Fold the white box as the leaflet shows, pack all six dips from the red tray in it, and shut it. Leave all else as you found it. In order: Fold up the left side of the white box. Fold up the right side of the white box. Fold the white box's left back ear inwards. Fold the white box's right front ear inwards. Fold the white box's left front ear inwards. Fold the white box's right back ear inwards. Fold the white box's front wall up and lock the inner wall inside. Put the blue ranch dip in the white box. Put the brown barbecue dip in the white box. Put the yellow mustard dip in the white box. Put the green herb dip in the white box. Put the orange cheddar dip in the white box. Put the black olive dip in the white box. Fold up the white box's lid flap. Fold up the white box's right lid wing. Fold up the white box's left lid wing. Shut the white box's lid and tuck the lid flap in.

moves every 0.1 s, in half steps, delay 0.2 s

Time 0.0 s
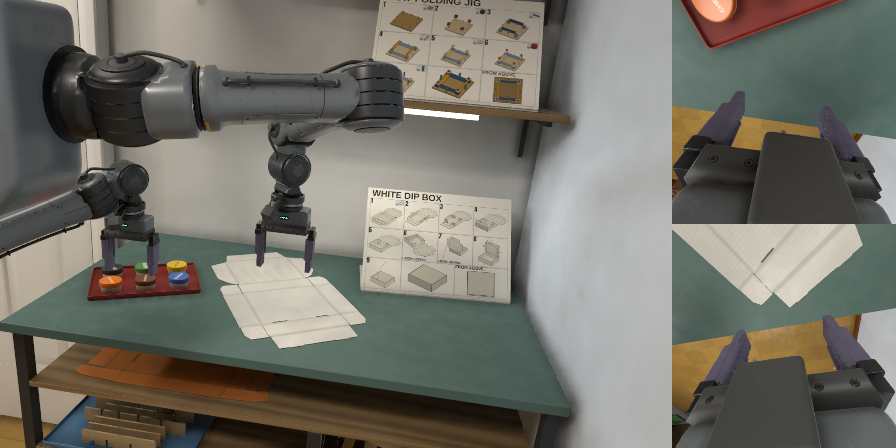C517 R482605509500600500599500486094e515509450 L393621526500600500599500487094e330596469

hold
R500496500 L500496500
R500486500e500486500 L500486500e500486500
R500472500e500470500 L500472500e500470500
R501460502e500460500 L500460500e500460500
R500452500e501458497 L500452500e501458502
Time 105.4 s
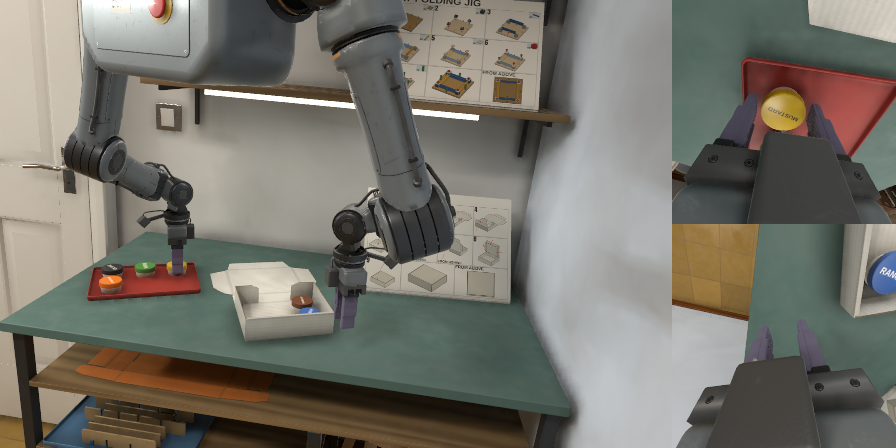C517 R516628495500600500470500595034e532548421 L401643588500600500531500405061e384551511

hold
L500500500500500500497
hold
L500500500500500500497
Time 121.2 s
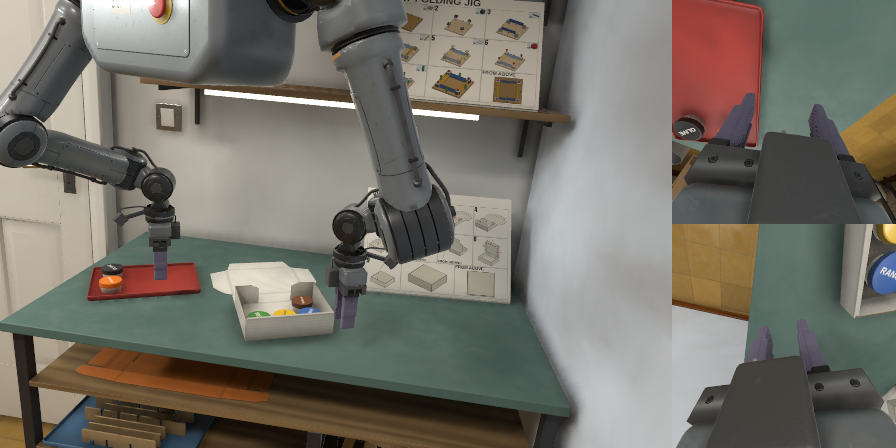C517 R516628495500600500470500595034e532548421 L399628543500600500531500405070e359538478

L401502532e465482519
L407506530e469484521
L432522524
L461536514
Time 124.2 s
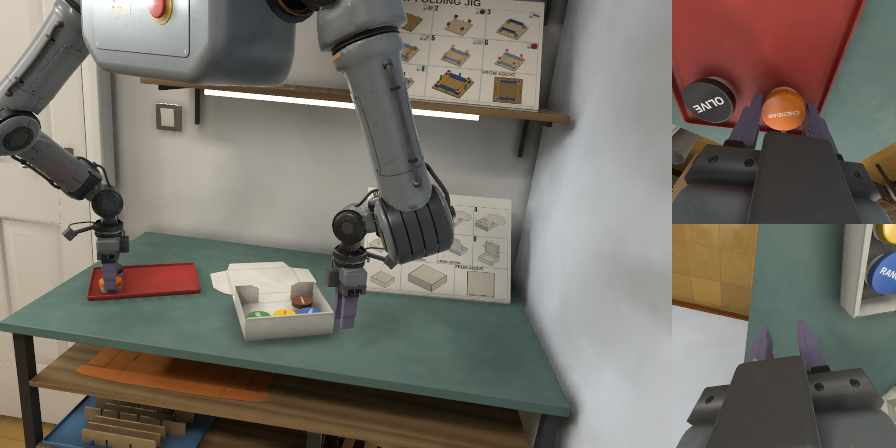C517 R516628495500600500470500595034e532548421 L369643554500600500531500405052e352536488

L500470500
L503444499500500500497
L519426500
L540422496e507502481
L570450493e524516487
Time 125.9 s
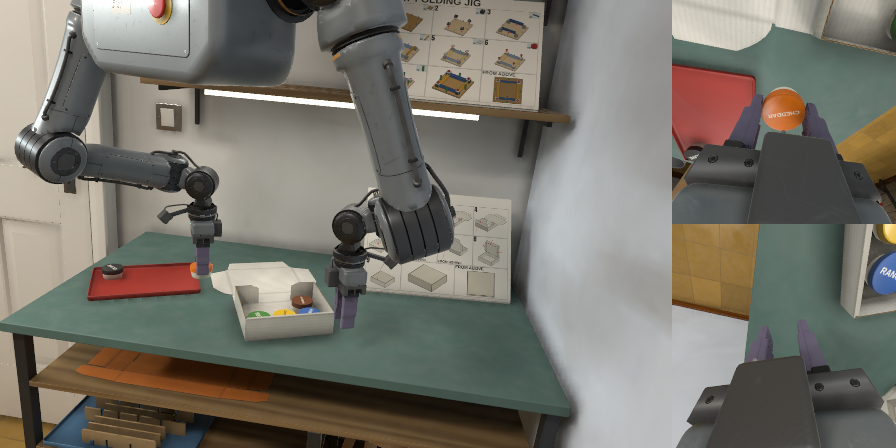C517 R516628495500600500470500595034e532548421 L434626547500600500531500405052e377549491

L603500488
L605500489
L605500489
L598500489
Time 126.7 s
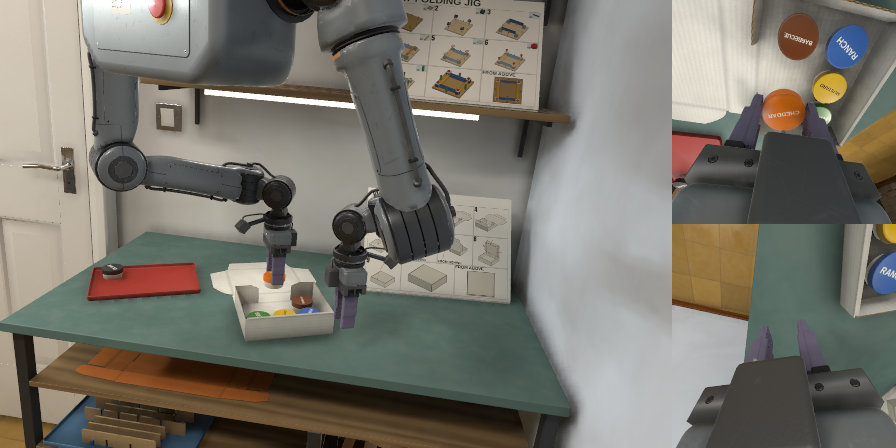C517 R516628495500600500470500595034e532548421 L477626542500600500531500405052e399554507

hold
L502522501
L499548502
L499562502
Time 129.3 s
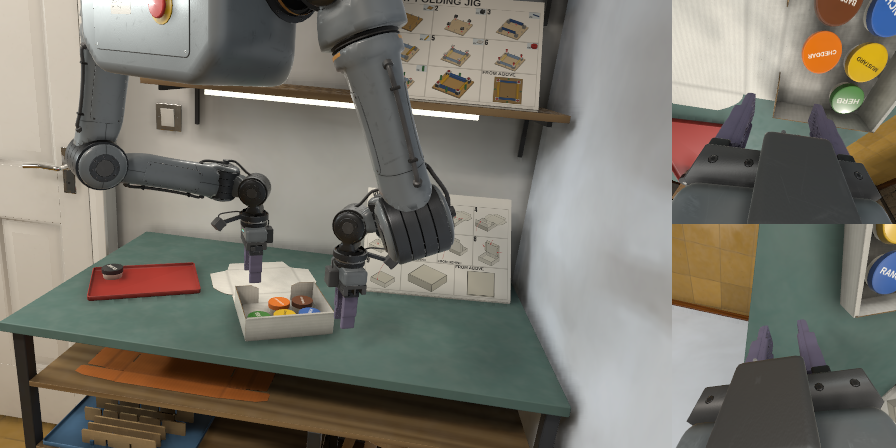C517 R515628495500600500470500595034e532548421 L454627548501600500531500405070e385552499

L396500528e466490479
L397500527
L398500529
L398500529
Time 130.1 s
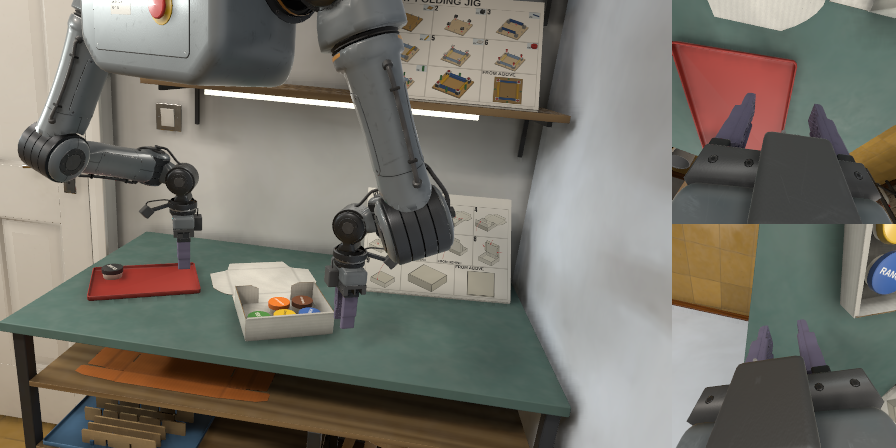C517 R516628495500600500470500595034e532548421 L408627561501600500531500405070e370547493

L398500529
L396500528
L397500527e462478517
L399500528e465478519
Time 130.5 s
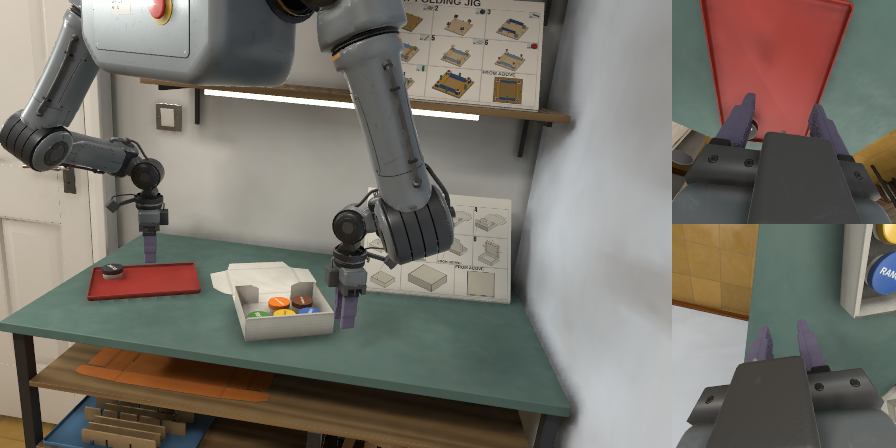C517 R516628495500600500470500595034e532548421 L382628568501600500531500405070e360542497

L405506526e468480523
L427522521e479486520
L456536511
L484528504
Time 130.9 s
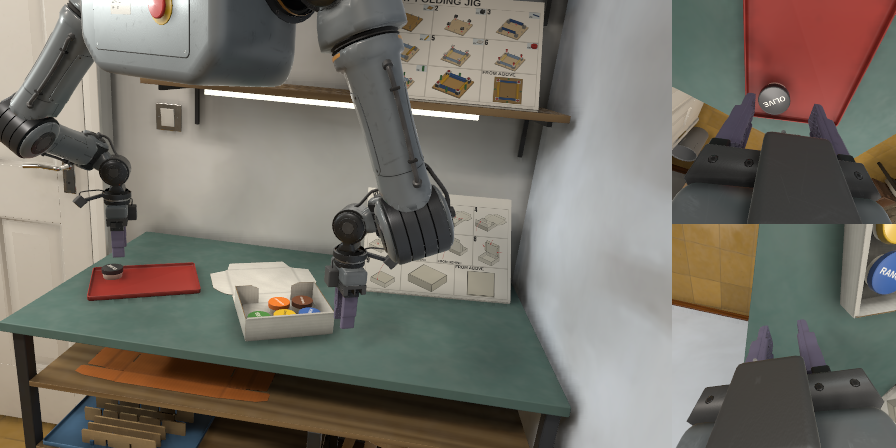C517 R515628495500600500470500595034e532548421 L364630573501600500531500405070e354538501

hold
hold
hold
L501520498499500502497
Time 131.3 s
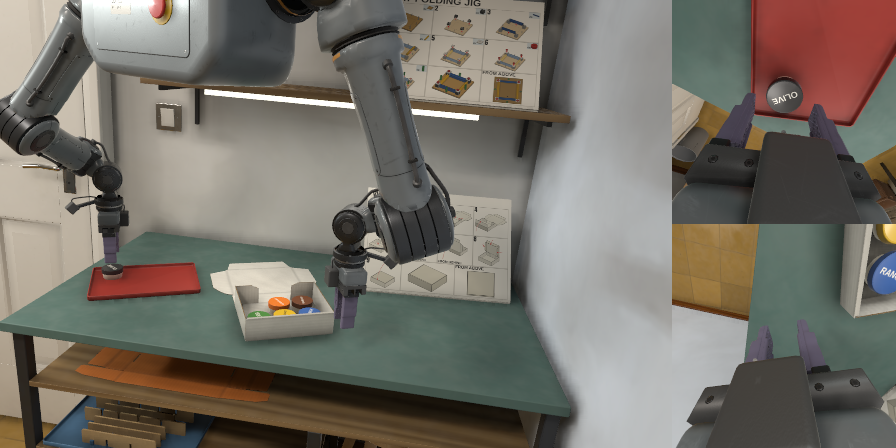C517 R516628495500600500470500595034e532548421 L362633574501600500531500405070e353538503

L501540498
L502546501
L500540500
L498524499
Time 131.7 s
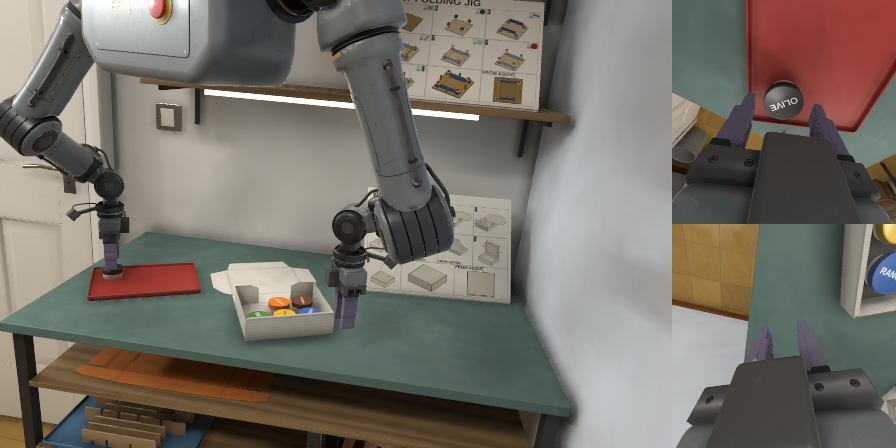C517 R516628495500600500470500595034e532548421 L362640574500600500531500405070e355539505

L500508500502502501497
hold
L500500500500500500497
hold
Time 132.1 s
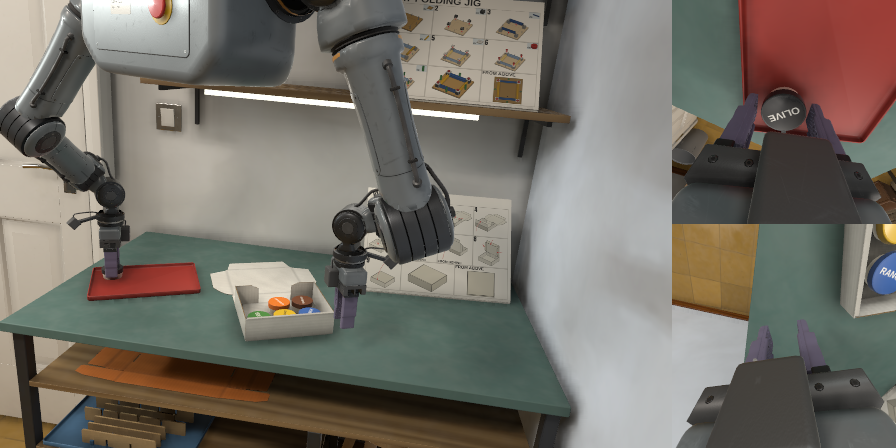C517 R516628495500600500470500595034e532548421 L362643574500600500530500405061e355539505

L500498500500500500497
hold
L500500500500500500497
hold
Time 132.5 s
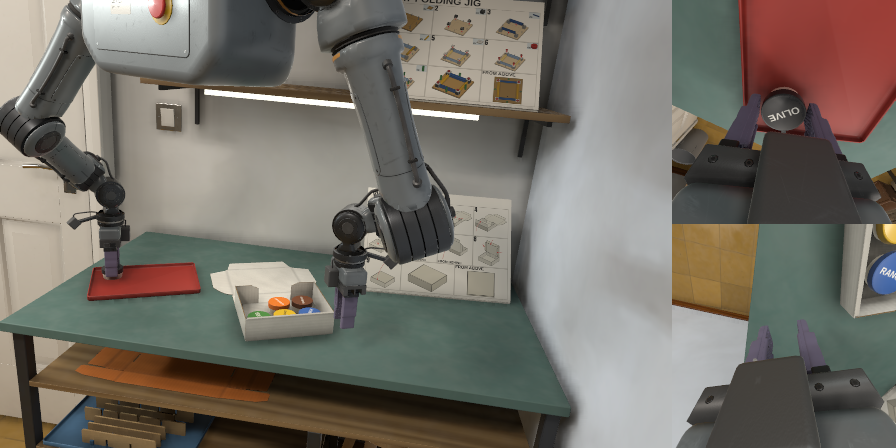C517 R516628495500600500470500595034e532548421 L362643574500600500530500405058e355539505

L500500500500500500497
hold
L500500500500500500497
hold
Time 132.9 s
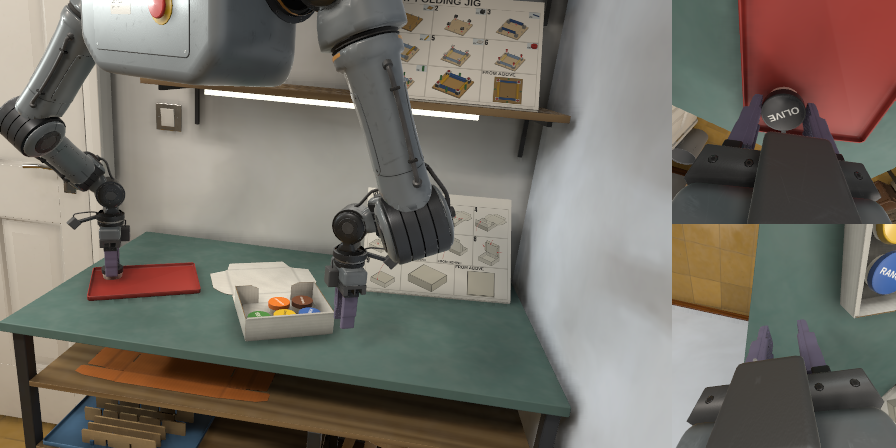C517 R516628495500600500470500595034e532548421 L362643574500600500530500405052e355539505

L500496500500500500497
L500472500500500500497
L503444499500500500497
L516424493500500500497
L536422487e507504474
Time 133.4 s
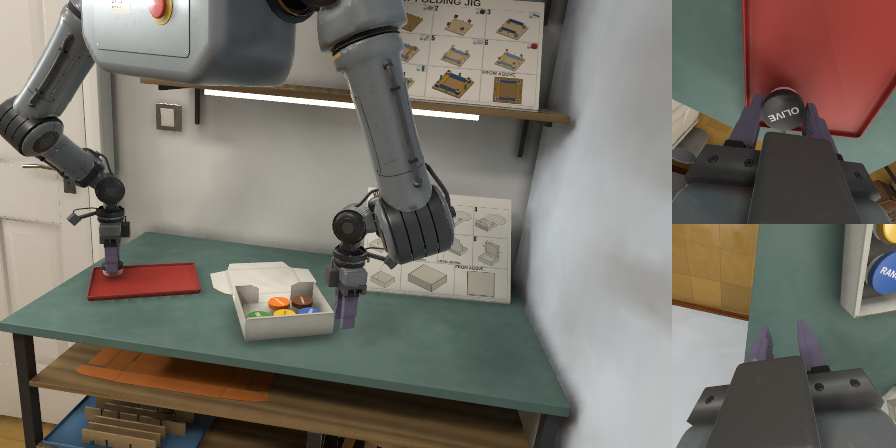C517 R516628495500600500470500595034e532548421 L362637574500600500530500405052e354538503

L564450476498500499497e523516474
L589482469
L601496465
L601500465500500500500
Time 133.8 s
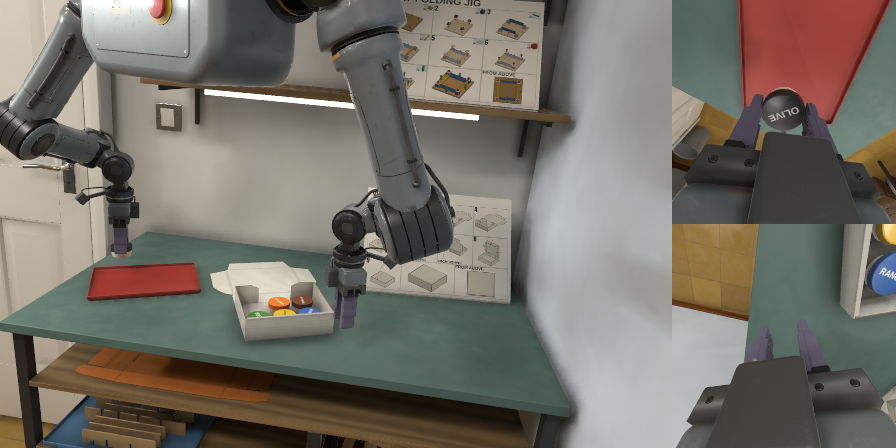C517 R516628495500600500470500595034e532548421 L375626569500600500530500405051e357541497

L599502464
L599502464e545520476
L601502465
L601502465
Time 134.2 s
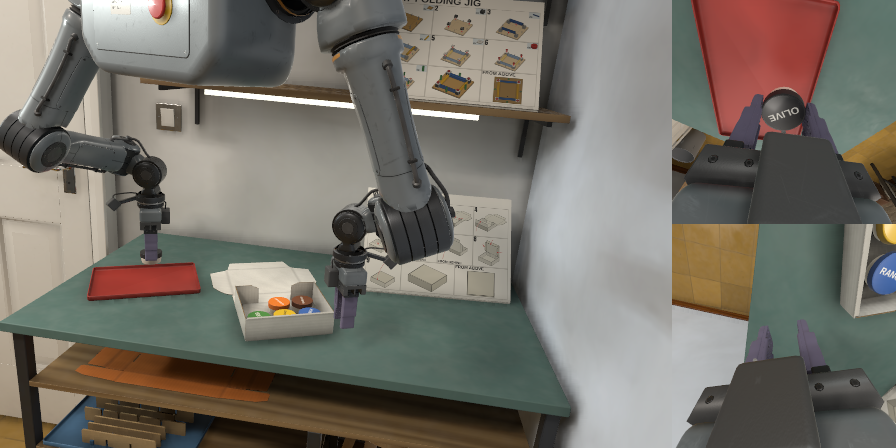C517 R516628495500600500470500595034e532548421 L400626560500600500530500405051e366545492

L598502466
L596500465
L599500464
L599502464
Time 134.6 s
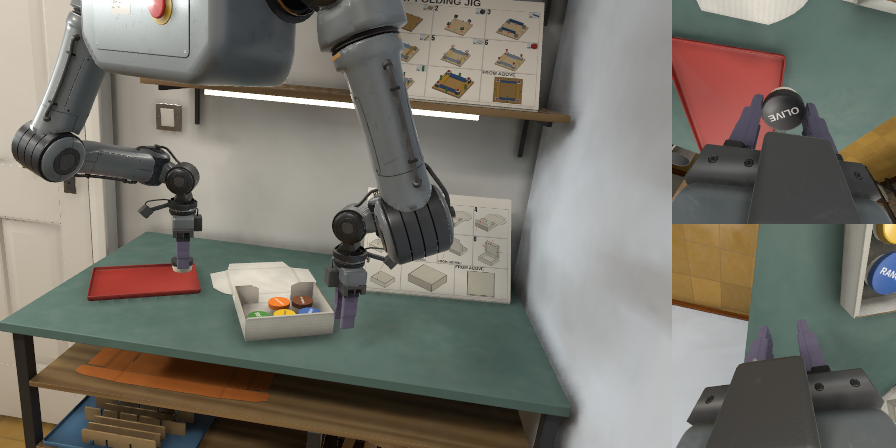C517 R516628495500600500470500595034e532548421 L420626553500600500530500405051e373548489

L598500466
L598500466
L599502464
L596502465
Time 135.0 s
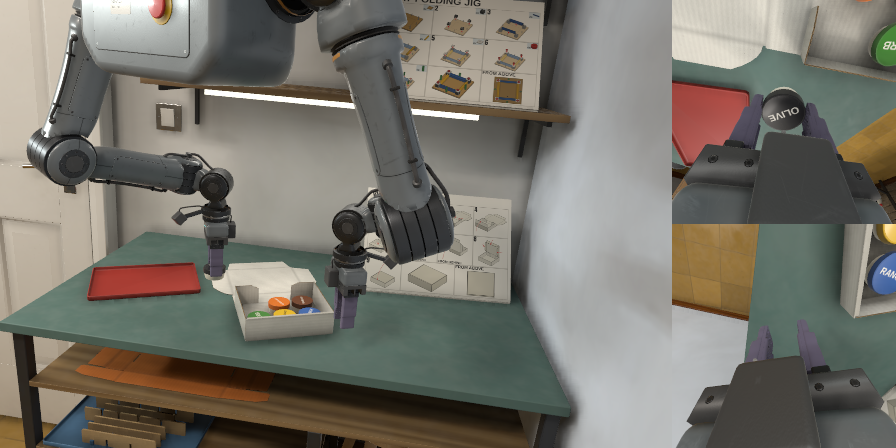C517 R516628495500600500470500595034e532548421 L445626544499600500530500405051e378550493

L590500468
L578500472
L545500483
hold
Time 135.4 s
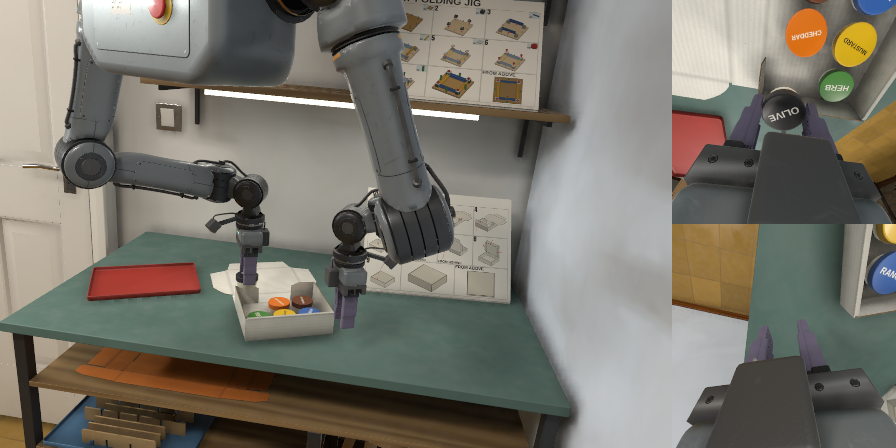C517 R516628495500600500470500595034e532548421 L462626538499600500530500405051e386552500

hold
hold
L502524501
L502548501498498499500
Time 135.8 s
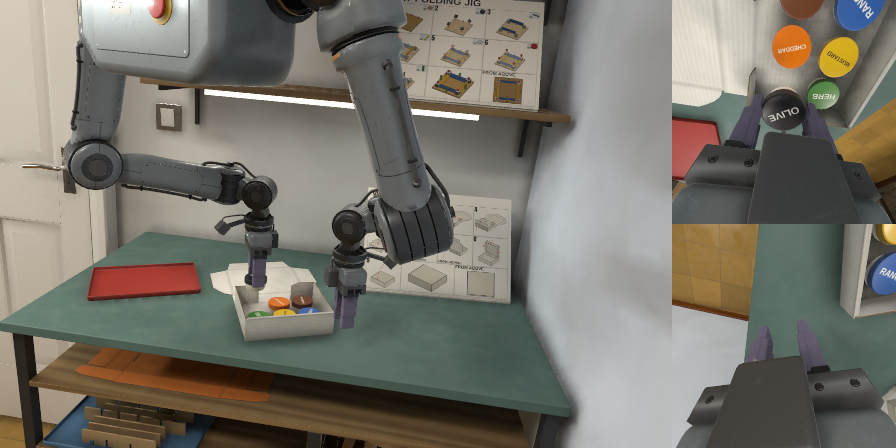C517 R516628495500600500470500595034e532548421 L463626537500600500530500405051e387553501

L499562502
L500564500
L500550500
L500532500501500498510
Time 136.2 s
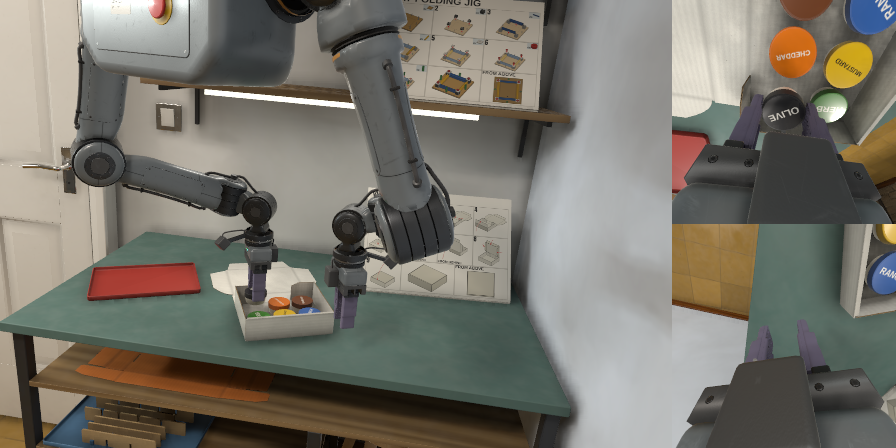C517 R516628495500600500470500595034e532548421 L464639537500600499531499405051e387552509

L500514500
hold
L500500500
hold
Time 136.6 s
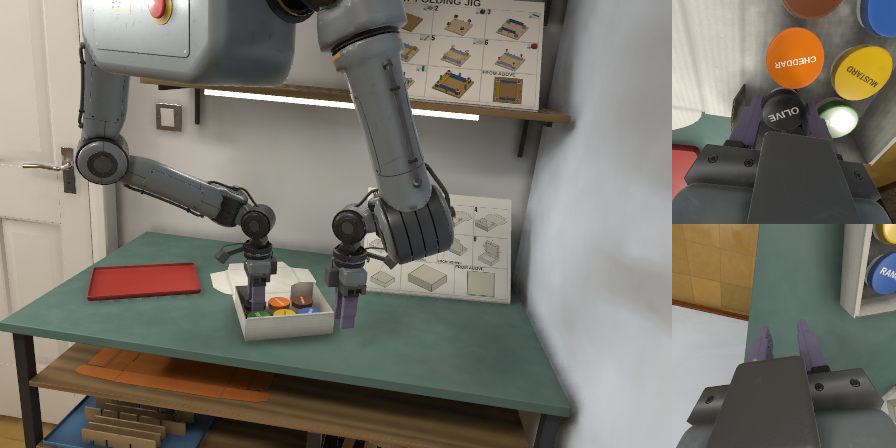C517 R516628495500600500470500595034e532548421 L464644537501600500531500405051e387552511

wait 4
L500498500
L500492500
L501464498
L501438498
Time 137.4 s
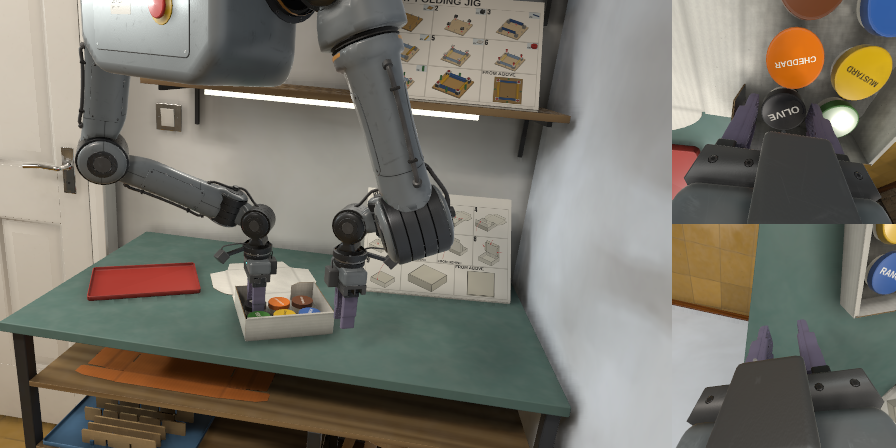C517 R516628495500600500470500595034e532548421 L464643537501600500531500405061e387552511

L500432500
L500438500
L500464500
L499490502
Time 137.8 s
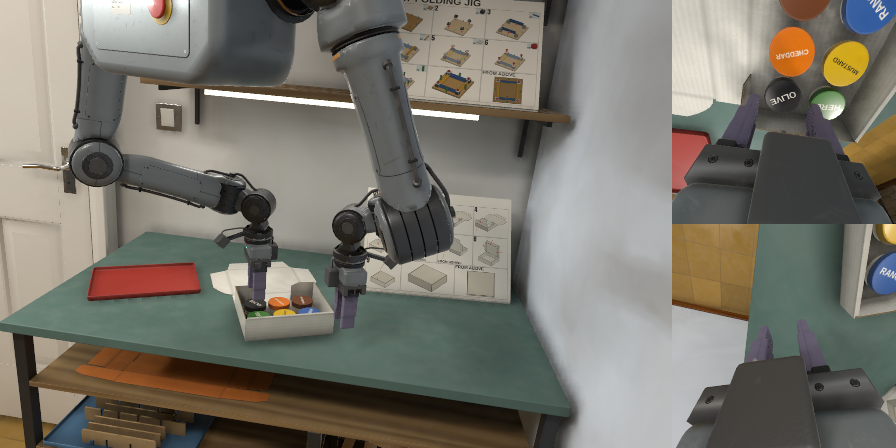C517 R516628495500600500470500595034e532548421 L464629537501600500531500405061e386552502

hold
L500500500
hold
B505500508
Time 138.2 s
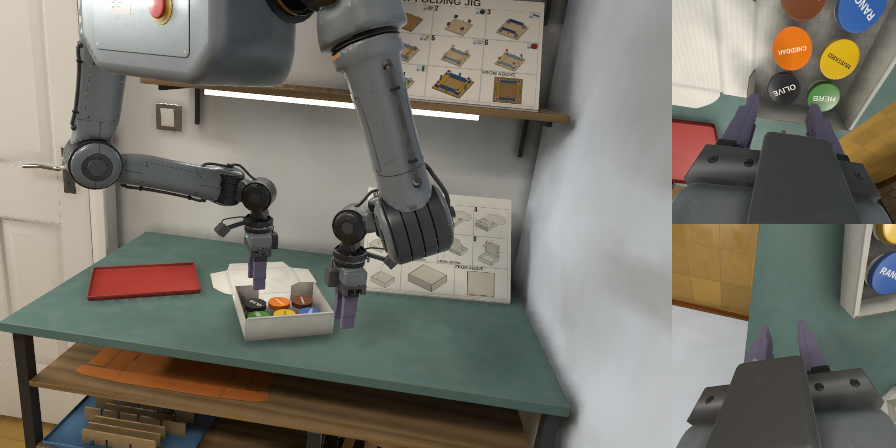C517 R516628495500600500470500595034e532548421 L463628537501600500531500405061e386553501

B514501521
B525501535
B534502547
B541503558
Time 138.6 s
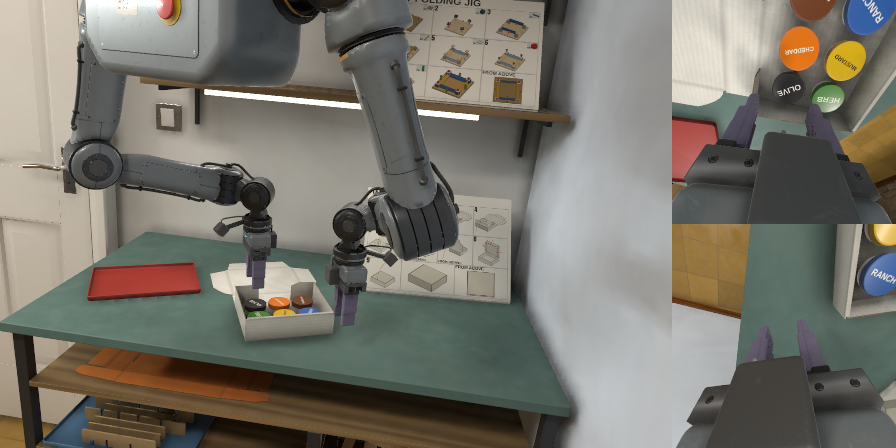C517 R516628504500600500464500593034e537548431 L462628543501600500537500407061e387553502

B546504566
B549504570
B549504571
B548504569
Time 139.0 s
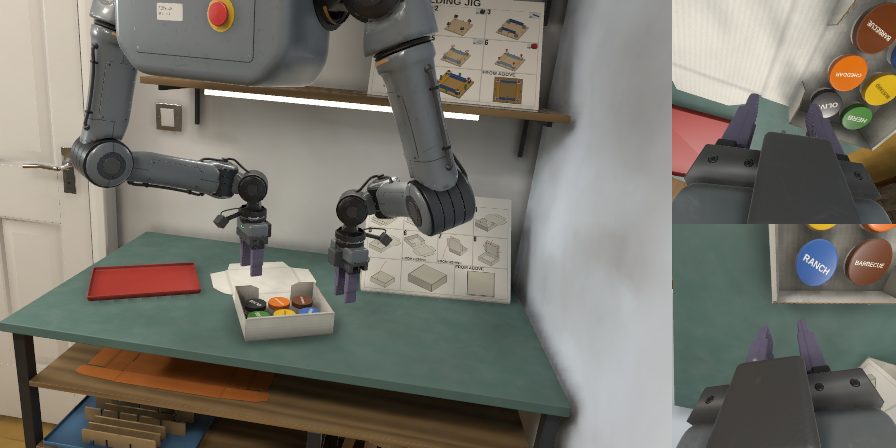C517 R516628534500600500447500585034e551548467 L455628562501600500554500416061e389553507

L499500498 B544504564
B539504556
B532503545
B523501532
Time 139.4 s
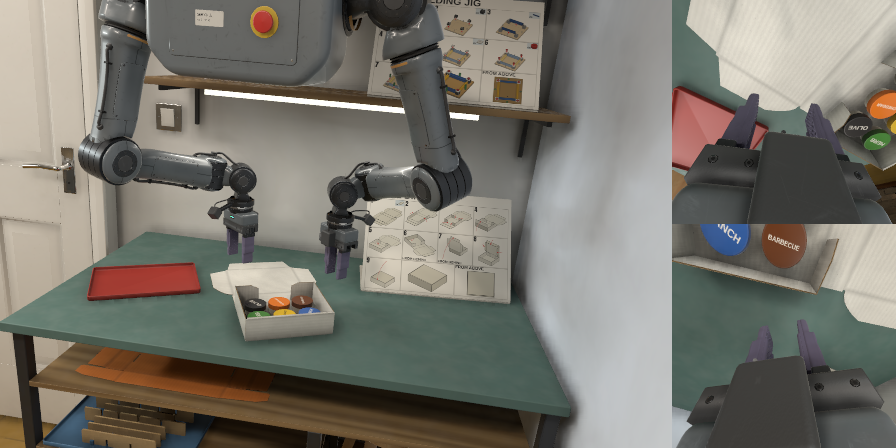C517 R509628564500600500431500572034e557548505 L444627579501600500570500428061e391553512

B513500519
hold
hold
hold
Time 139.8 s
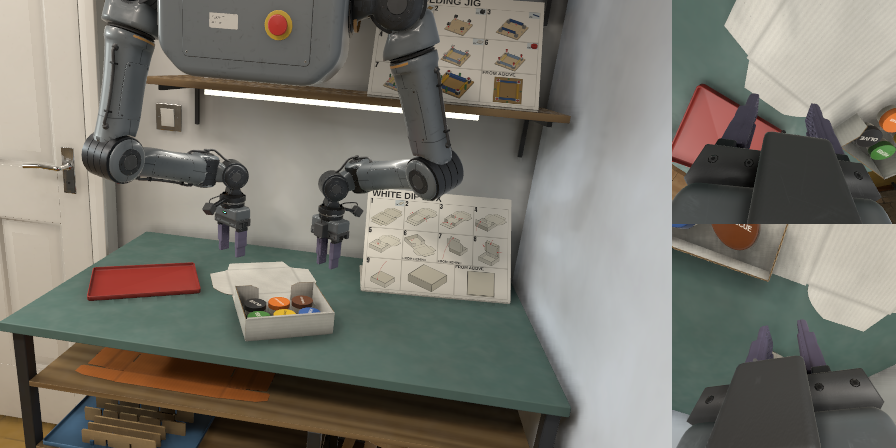C517 R506628573500600500426501568034e557548518 L440628584501600500574500433061e391553514

hold
hold
hold
R482502501500510500516 L498500529500512500497
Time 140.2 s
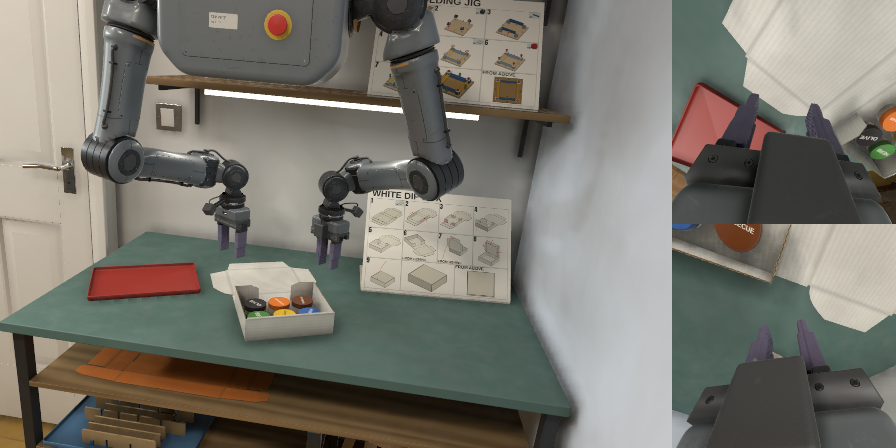C517 R506628573500600500426500568034e557548517 L440628584501600500574500433061e391553514

R463504504500520500500 L495500562500526500500
R453506510500526500500 L491498583500532500500
R450506509500528500500 L493500586500534500500
R450508505500528500500 L491500587501536502500
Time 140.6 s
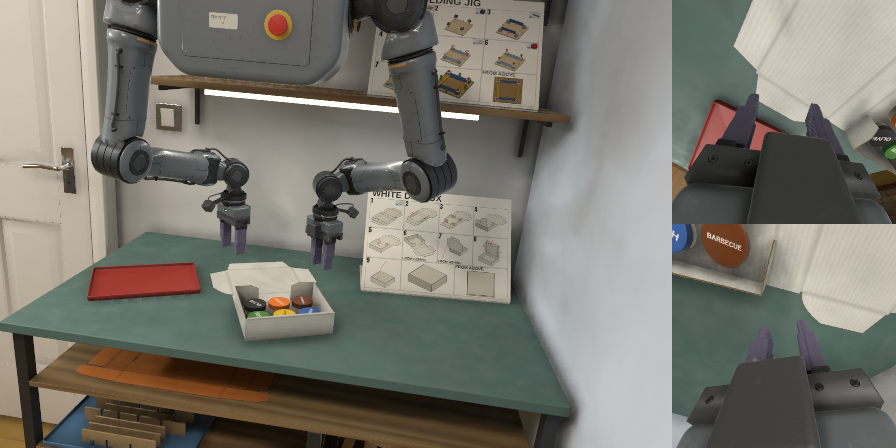C517 R499628574500600500436500577036e551550517 L439628595501600500562500422061e395554523

R450508505500528500500 L491500587501536502497
R449506507500526500500 L493508582500534500500
R451506506500526500500 L494520567500530500497
R454506507503526501500 L495538541500518500500
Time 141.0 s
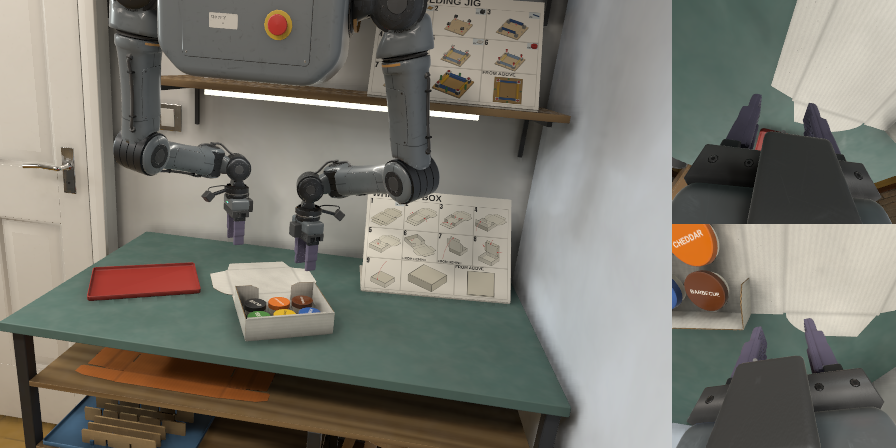C517 R488630575500600499454501589050e543552519 L437629614500600500539500408055e397552542

R459506504503522501500 L498550517500506500497
R478502501500514500500 L499534503
L500510500502498499497
hold
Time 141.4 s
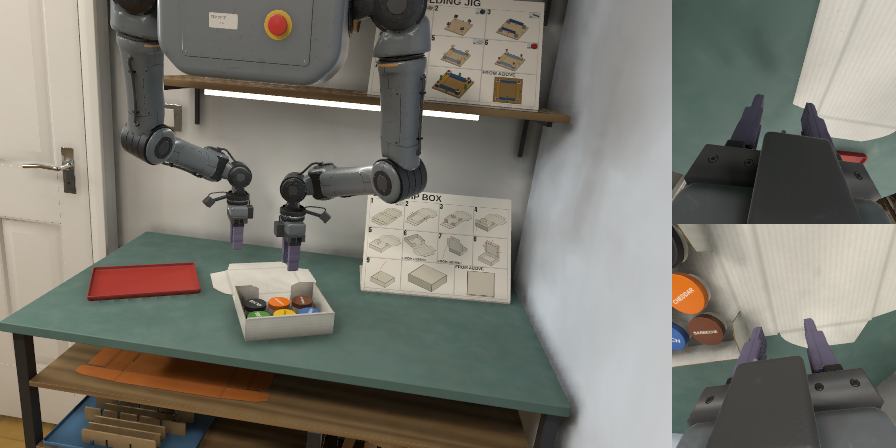C517 R480631576500600500469500595050e538553520 L436637620500600499531500405049e396549552

L502500499500500500497
hold
L500500500500500500497
hold
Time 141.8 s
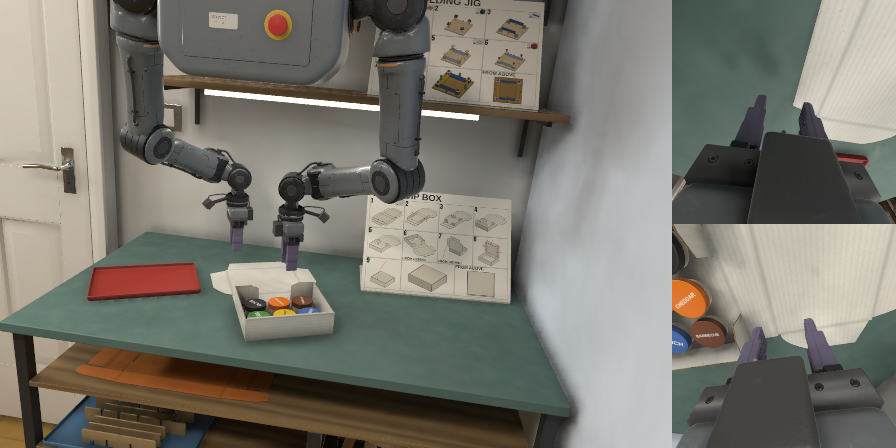C517 R480631576500600500469500595050e538553520 L436637620500600500531500405043e396549552

L502500499500500500497
hold
L500500500500500500497
hold
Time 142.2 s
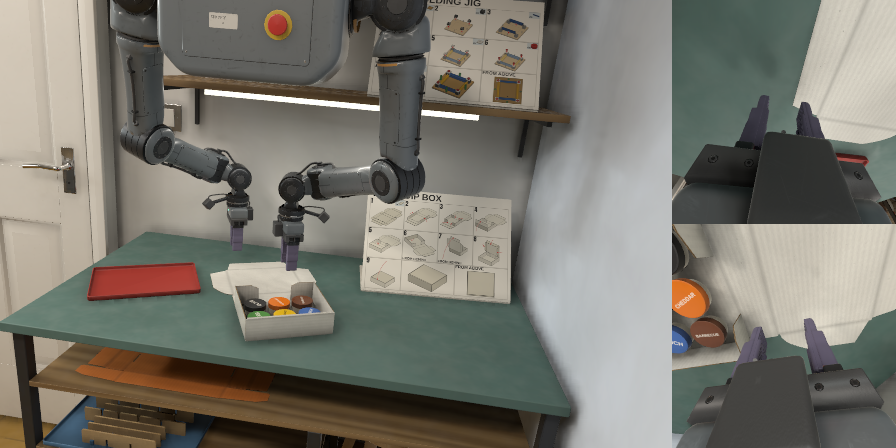C517 R480631576500600500469500595050e538553520 L436637620500600500531500405037e396549551

L500500500500500500497
L500500500
L500500500500500500497
hold
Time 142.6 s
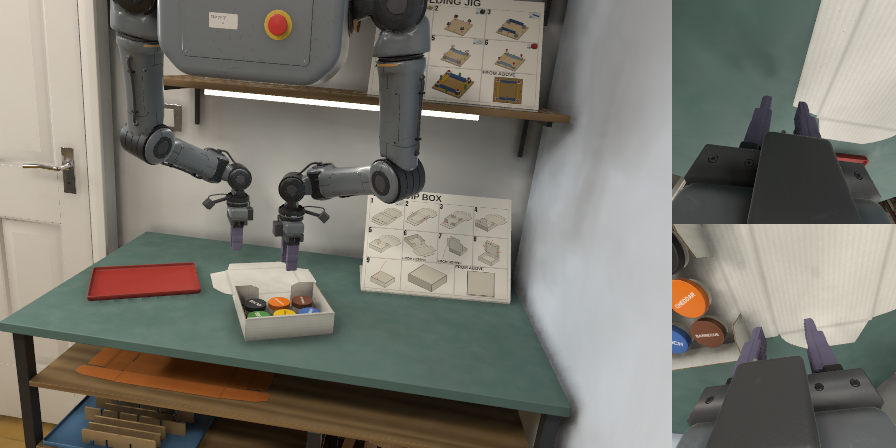C517 R480631576500600500469500595050e538553520 L436637620500600500531500405031e396549551

L500500500500500500497
hold
L500500500500500500497
R500508500 L500508500
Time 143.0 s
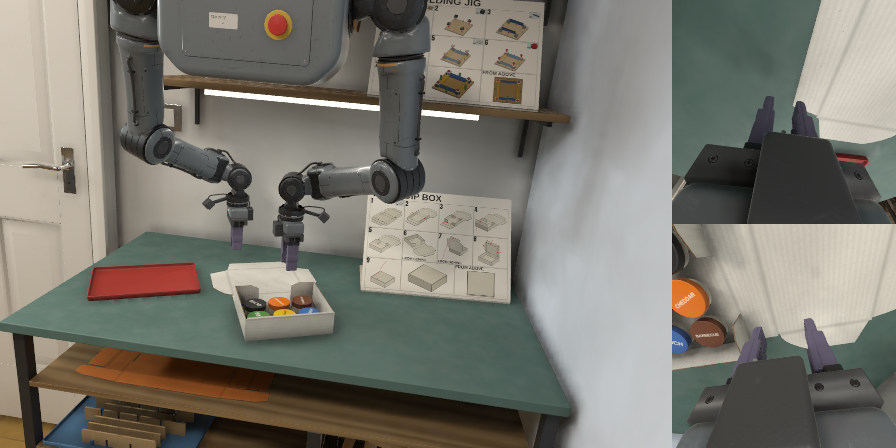C517 R480631576500600500469500595050e538553520 L436637620500600500531500405025e396549551

R500526500 L502530499500500500497
R501544502 L504546498
R500556500 L502544499500500500497
R502556499 L501536497
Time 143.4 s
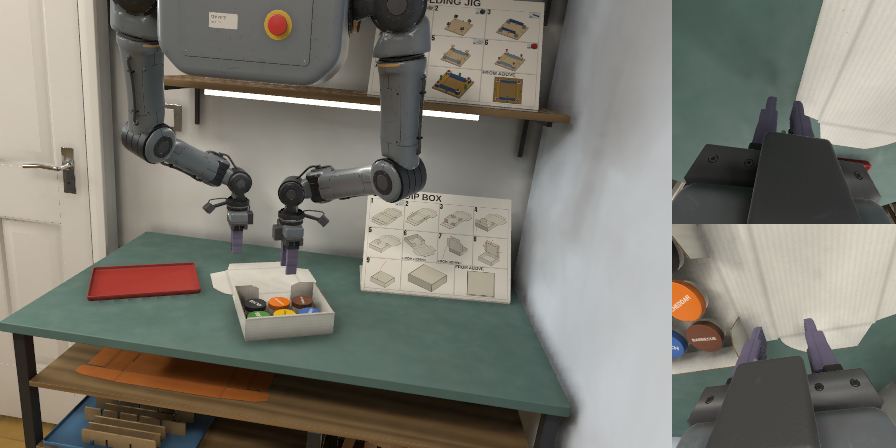C517 R480638577500600500469500595050e539552523 L437644619500600500531500405016e396548554

R502544499 L500524496500500500497
R500532500 L502514495
R498524501 L503508494500500500497
R500520500 L505508488
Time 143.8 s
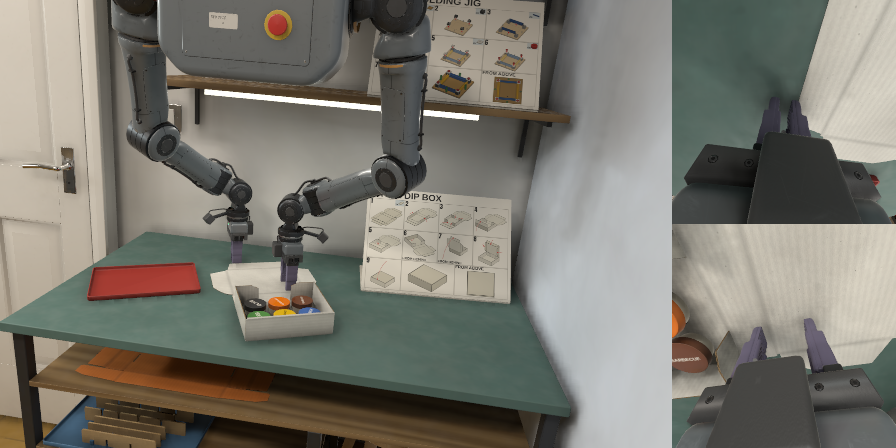C517 R480647576500600500469500595050e539551527 L437648619500600500531500405014e398547556

L506506485502500499497
L506506483
L506506485500500500497
L506504483
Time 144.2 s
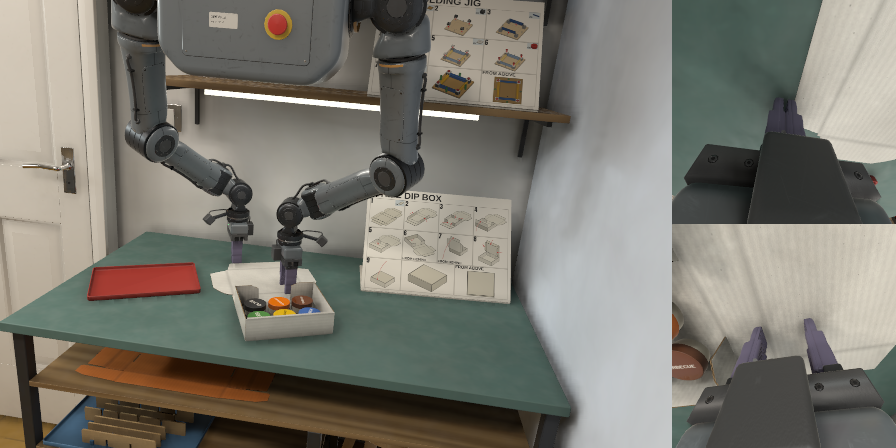C517 R480648577500600500469500595050e539551528 L437648618500600501531501405004e397548554

L503502489
L502498492
L500492496
L501486497
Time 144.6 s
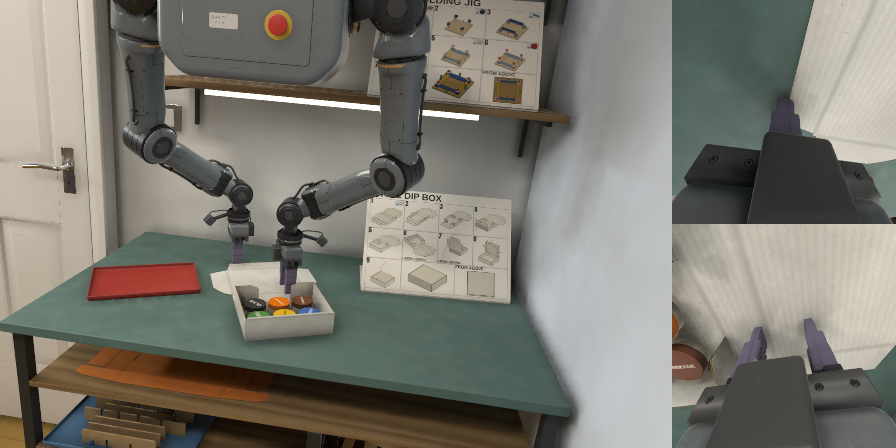C517 R480648577500600500469500595050e539551528 L438648616500600500531501405000e396548553

L500482496
L499482494
L502482495
L500486500
